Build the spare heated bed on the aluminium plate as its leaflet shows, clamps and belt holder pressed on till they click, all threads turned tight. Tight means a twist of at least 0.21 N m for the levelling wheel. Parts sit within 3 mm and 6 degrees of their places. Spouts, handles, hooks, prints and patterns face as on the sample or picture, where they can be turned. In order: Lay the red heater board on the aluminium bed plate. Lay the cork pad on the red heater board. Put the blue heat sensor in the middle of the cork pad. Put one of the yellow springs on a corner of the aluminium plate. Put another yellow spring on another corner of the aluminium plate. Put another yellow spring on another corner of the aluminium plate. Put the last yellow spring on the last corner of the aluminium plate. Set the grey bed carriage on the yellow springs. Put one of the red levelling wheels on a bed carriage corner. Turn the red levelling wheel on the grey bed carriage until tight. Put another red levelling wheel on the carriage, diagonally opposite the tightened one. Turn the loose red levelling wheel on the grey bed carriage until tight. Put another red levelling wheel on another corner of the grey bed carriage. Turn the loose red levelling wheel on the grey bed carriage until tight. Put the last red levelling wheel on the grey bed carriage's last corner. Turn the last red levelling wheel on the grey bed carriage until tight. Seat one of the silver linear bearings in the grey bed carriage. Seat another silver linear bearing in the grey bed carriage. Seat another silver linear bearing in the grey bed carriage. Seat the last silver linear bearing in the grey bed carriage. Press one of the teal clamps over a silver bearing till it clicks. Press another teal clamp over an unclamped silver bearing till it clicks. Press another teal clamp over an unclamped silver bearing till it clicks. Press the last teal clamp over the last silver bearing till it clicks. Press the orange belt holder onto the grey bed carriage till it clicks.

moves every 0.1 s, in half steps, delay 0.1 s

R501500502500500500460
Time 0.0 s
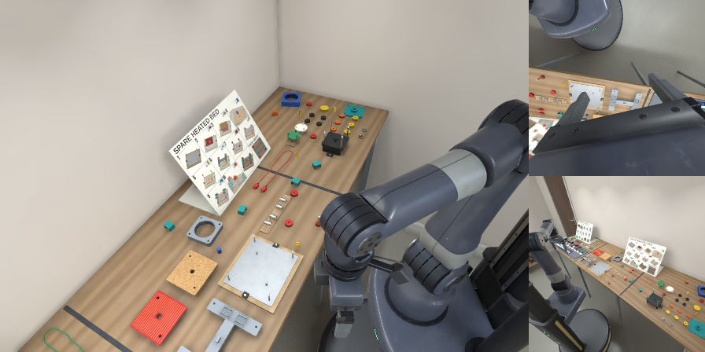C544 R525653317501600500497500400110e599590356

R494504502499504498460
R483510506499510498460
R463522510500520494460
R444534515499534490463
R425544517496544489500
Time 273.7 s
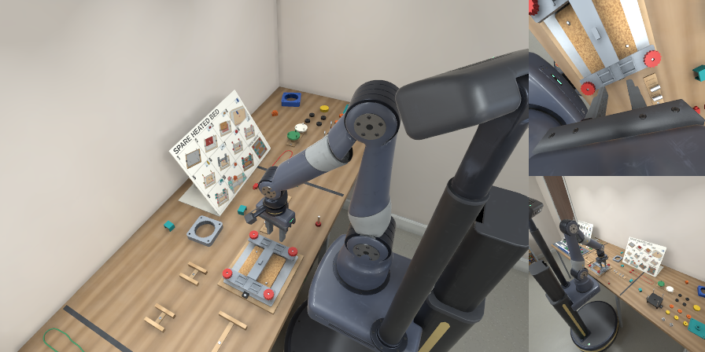C544 R497715401499600499421500561037e546590379

R516500609502490499500
R516500609502492499500
R516502609502492499500
R516506609502490499500
R515510607502490499500
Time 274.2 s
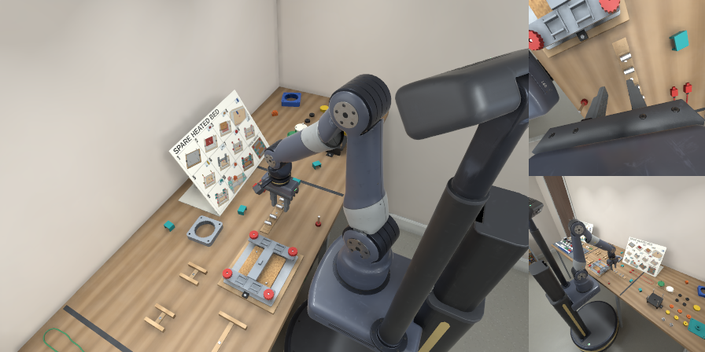C544 R501715430499600499416500554037e541593391

R513518595502492499500
R512528578502492499500
R509534550
R504532524
R501518508
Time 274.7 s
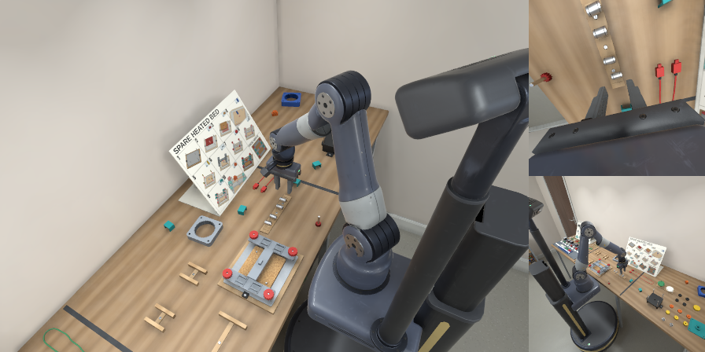C544 R505721452499600499412500548037e536598406

R501506502
hold
hold
R497506491
R494516483500498500500
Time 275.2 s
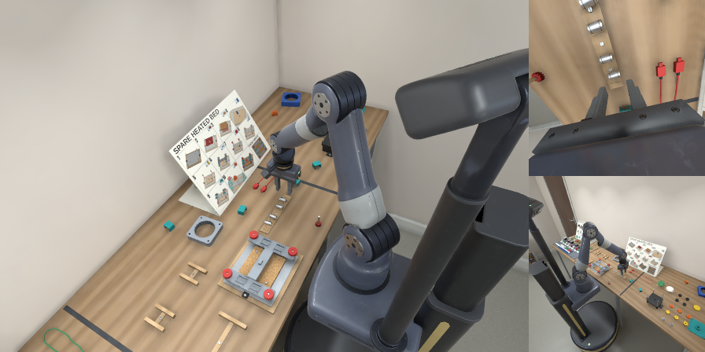C544 R505723453500600500412500548037e535599408

R495528485
R497536492
R499532496
R501520497
R502508499
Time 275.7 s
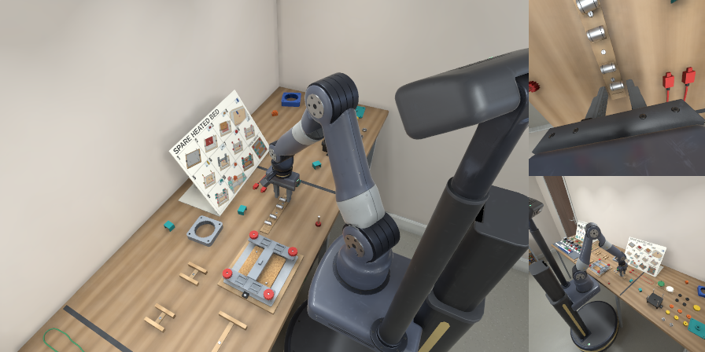C544 R504730450500600500412500547037e531602411

hold
hold
R500498500500500500493
hold
R500500500500500500493
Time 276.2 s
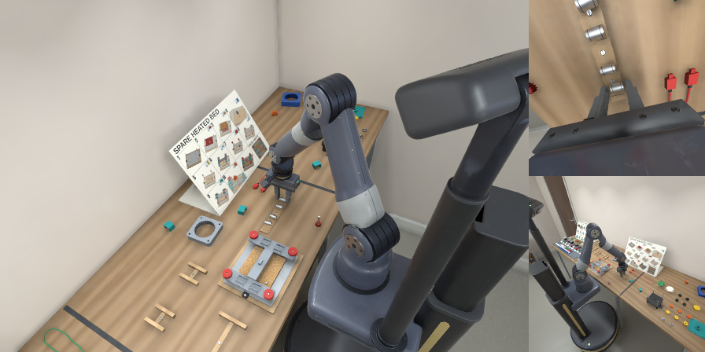C544 R504732450500600500412500547030e531602412

hold
R502500499500500500493
hold
R502498499500500500493
R500498500500500500504
hold
